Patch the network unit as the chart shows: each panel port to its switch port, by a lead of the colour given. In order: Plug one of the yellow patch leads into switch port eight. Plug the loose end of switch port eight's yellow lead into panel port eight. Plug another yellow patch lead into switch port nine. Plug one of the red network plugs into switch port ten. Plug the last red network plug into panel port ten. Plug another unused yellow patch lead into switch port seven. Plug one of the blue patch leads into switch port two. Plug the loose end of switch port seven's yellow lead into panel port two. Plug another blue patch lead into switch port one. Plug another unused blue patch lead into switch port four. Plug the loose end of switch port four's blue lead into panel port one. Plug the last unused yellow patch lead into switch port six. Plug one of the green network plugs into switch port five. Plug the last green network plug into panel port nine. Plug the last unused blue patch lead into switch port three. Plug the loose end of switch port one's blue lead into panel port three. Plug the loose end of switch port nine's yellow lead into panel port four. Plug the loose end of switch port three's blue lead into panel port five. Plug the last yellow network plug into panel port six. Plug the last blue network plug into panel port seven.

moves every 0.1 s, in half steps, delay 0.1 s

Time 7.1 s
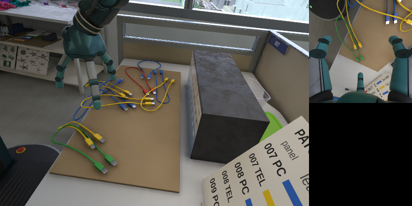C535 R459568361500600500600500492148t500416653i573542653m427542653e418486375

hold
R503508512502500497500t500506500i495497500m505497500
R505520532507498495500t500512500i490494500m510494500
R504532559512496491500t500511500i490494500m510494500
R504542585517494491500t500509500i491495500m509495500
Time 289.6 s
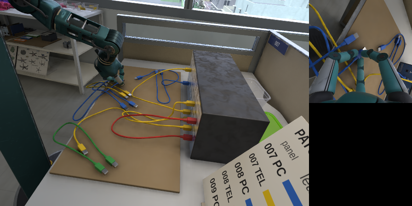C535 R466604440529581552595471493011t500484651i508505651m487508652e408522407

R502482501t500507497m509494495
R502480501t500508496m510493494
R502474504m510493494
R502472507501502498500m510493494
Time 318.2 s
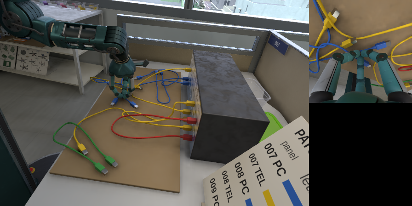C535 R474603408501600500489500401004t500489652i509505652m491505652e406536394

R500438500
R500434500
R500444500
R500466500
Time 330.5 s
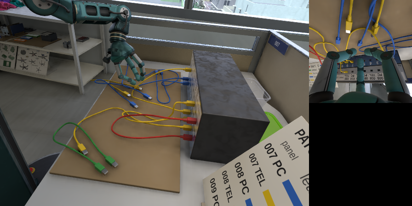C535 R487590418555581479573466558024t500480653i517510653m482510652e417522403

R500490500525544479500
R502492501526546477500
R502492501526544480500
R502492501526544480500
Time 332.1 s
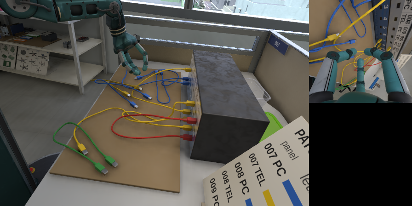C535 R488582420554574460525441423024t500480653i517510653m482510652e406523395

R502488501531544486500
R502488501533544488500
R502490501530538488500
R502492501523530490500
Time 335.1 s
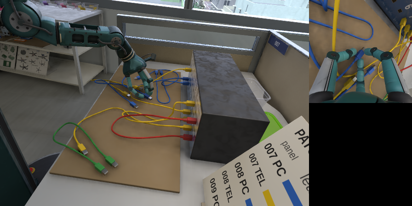C535 R496604415547581464477471407023t500481652i517510653m482510652e407535395

R500510497t500503501i495497500m503498501
hold
Rt500504501i495497500m504498501
Rt500499500i495497500m499500500
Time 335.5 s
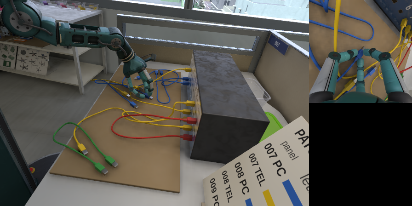C535 R496605415547581464477472407017t500484652i514508653m485509652e407535395

Ri495497500
Ri495497500
Rt500502500i496498498m503498499
Rt500506498i492495495m508496497
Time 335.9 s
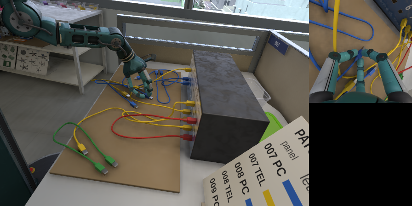C535 R497605415547580464477471407014t500483652i510506654m484509652e407536395

hold
hold
R497510498t500506498i490494495m507496497
Rt500507497i489494494m508495496
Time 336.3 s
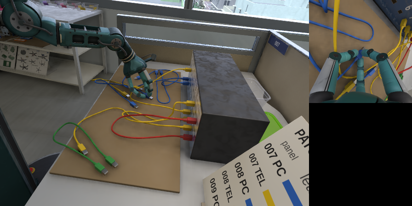C535 R497605415547580464477471407012t500485652i510506653m486508652e407536395

Ri488493493m510495495
R497512498t500508496i487493492m511494494
Rt500509496i486492492m512493494
Ri485491491m512493493
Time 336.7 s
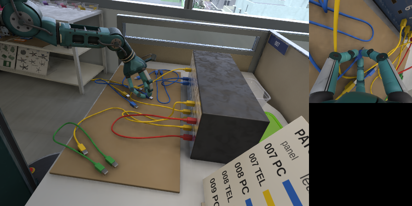C535 R497605415548580464477471407011t500485652i510506653m487508652e407536395

Rt500510495i484491490m513492492
hold
hold
R496504499
R497498498
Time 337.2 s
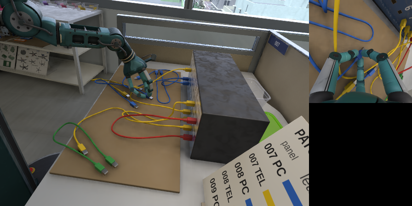C535 R497605415548580463477471407011t500485651i510506652m487508651e407536395

R498492499
R497488500
R497486500
R500484500t500507497i496497498m509495496
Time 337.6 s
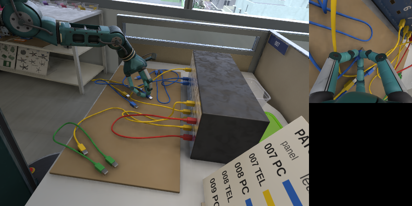C535 R497603415547581463477471407006t500485652i503502649m487508651e407536394

R503480500
R504474498500498500500
R508468496498494499500
R514462496497490498500
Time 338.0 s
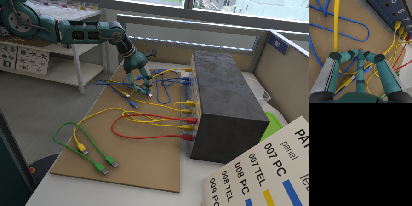C535 R497599415547581464478471407004t500485652i501500648m487508652e406536394

R525464491495484496500
R537470489495478493500
R550480486495472493500
R558488487493466492500
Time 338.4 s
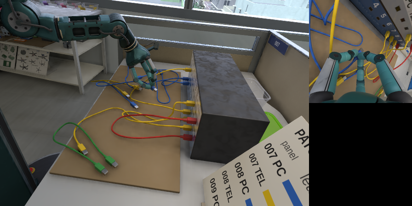C535 R502592413553578467488469406004t500485652i501500648m487508652e407536394

R565494492495464491500
R565498498496462489500
R568506505496462489500
R567516509499466489500
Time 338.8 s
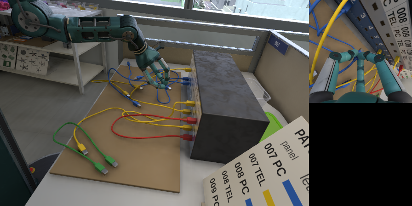C535 R516590412565573480510465407004t500485652i501500648m487508652e415535396

R553528507501478493500t500509496m510494494
R538534500t500510496i496498498m512493494
R520526498500498500500t500511495i495497497m513492493
R510514497i494497496m514492492
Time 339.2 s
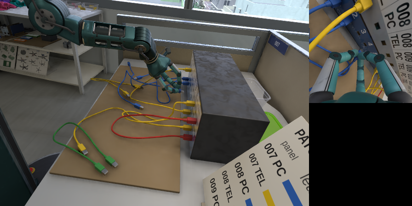C535 R528595413571569491524464410004t500485652i501500648m487508652e427533396

R503506500t500509495i496498497m512493493
Rt500508496i499499499m509495495
hold
hold
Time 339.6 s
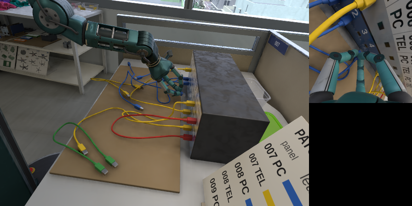C535 R529597413571569491524464410004t500485652i500500647m487508652e429532396

hold
hold
hold
hold
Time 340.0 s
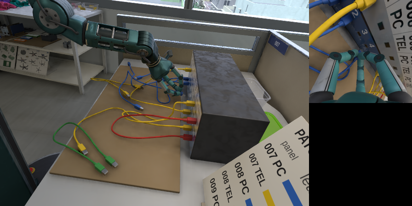C535 R529597413571570491524464410004t500485652i500500647m487508652e429532396

hold
hold
hold
hold
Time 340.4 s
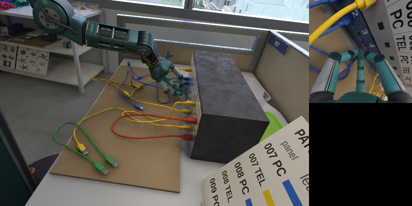C535 R529597413571570491524464410004t500485652i500500647m487508652e429532396

hold
hold
hold
hold
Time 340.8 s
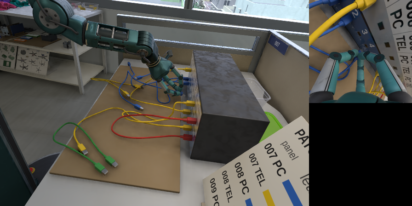C535 R529597413571570491524464410004t500485652i501500647m487508652e429532396

hold
hold
hold
hold
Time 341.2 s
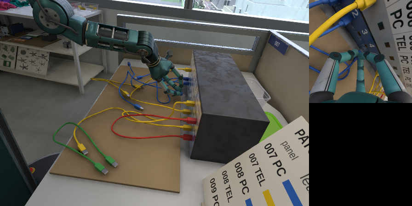C535 R529597413571570491524464410004t500485652i501500647m487508652e429532396

hold
hold
hold
hold
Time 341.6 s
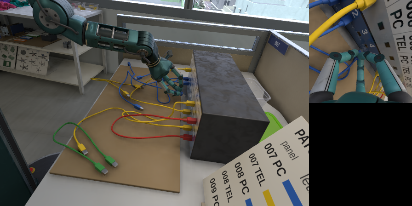C535 R529597413571570491524464410004t500485652i501500647m487508652e429532396

R502502501499500494500
R503502500497500488500
R503500500497500485500
R503500500500498484500
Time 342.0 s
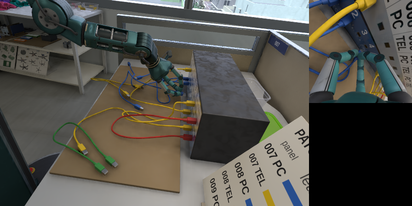C535 R529597413574566491522462410004t500485652i501500647m487508652e428533396

R500500500500498484500
R503500500498500486500
R504500501497500485500
R503502500498500486500
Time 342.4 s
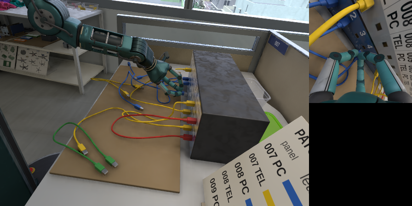C535 R530597413581558491519459411004t500485652i500500647m487508652e425533396

R503502500499500492500
R507498498
R511498499
R511500499
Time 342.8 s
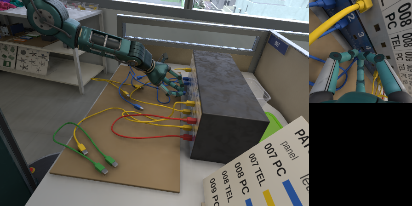C535 R531597413585552490516457411004t500485652i500500647m487508652e425533396

R511500499
R511500499i498499499m510494495
Rt500510495i496498498m512494494
Rt500511495i495497497m513493493
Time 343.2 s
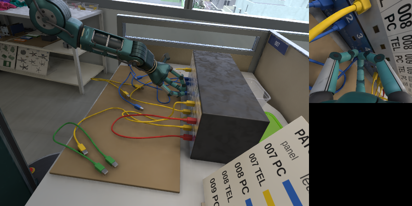C535 R533597413585552490516457411004t500485652i501500647m487508652e427533396

Rt500511494i494497496m514492492
hold
hold
hold
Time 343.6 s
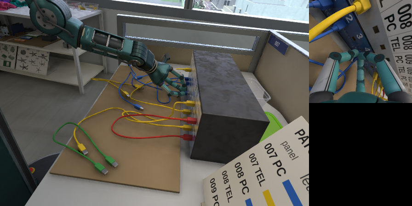C535 R533597413585552490516457411004t500485652i500500647m487508651e427533396

hold
hold
hold
hold
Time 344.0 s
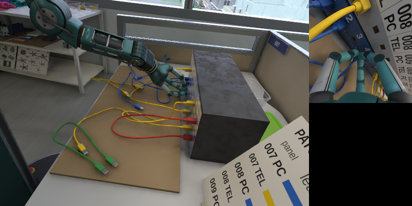C535 R533597413585552490516457411004t500485652i500500647m487508651e427533396

hold
Rt500512494i493496496m515492492
R507500498t500513494i492496495m516491491
R510500497
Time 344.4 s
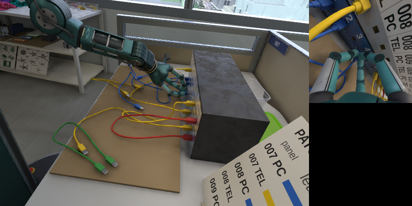C535 R533597413585552490516457411004t500485652i500500647m487508651e427533396

hold
R508502499
hold
hold
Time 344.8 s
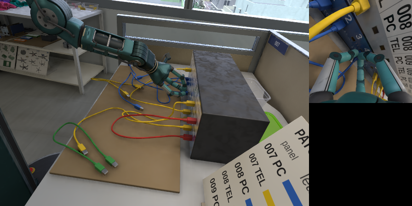C535 R533597413585552490516457411003t500485652i500500647m487508651e427533396

hold
R503502500t500510495i494497496m512493493
R500502500t500503499i498499499m504498498
R494504501t500499500i501500500m499500500
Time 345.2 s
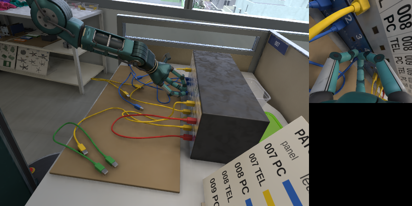C535 R533597413585552490516457411004t500485652i500500647m487508651e427533396

R492508501500500503500t500499500i501501500
R486510502t500498500i502501500m499501500
R484510500500500503500t500501500i500500499m501500500
R486510502500500503500t500498499i501500499m498501499
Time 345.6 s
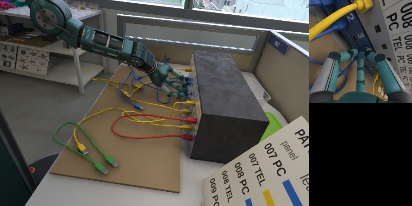C535 R532598413584553490516457411009t500483652i503502648m485509652e426533396

R488510503
R490508503500500503500m499501500
R494506501t500501500i497498497m501499500
Ri495497496
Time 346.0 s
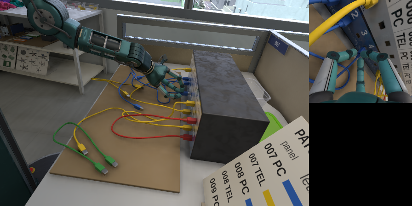C535 R530599413584554490516458411014t500481652i507504650m484509651e425533396

Rt500501501i504502503m500500501
Rt500503501i506503504m502499502
Rt500504500m502499501
Rt500505500m504498500
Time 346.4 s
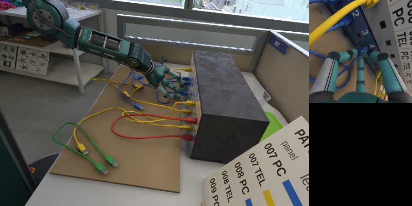C535 R529599413584554490517458411014t500483652i510506651m485509652e424533396

Rt500505500m505497499
Rt500505500
Rt500499500m504498500
Rt500503498i496498498m503498498
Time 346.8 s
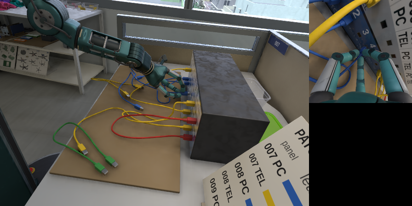C535 R529599413583554490517458411010t500488653i513507653m489506652e424533396

Rt500509495i489494494m510495494
Rt500512495i487493493m511493493
Rt500510495m511493493
Rt500510495i487493493m512493493
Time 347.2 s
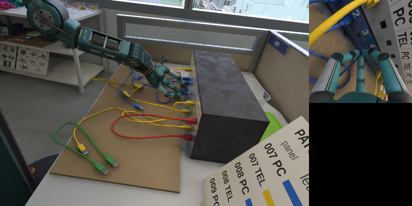C535 R529599413584554490517458411007t500489652i511506652m490506652e424533396

Rt500512494i486492492m514492491
Rt500513493i484491490m516491490
Rt500514493
hold
hold
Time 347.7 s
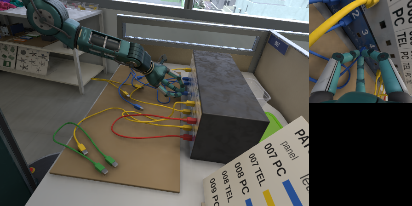C535 R529599413584554490517458411006t500489652i511506652m490506652e424533396

R502500501
R503498500
R506496499
R511498499
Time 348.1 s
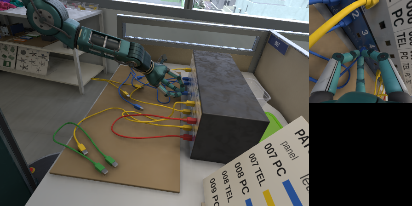C535 R529599413584554490517458411006t500490652i510506651m490506652e424533396

R514498498
R517496498
R521496496
R524496496
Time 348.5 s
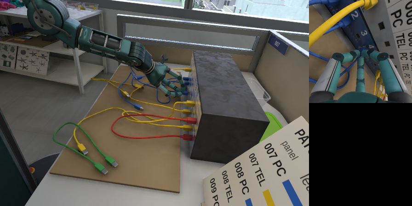C535 R530598413583554490517458411005t500490652i510506651m490506652e425533396

R524496496
R522496497
R522496497
hold
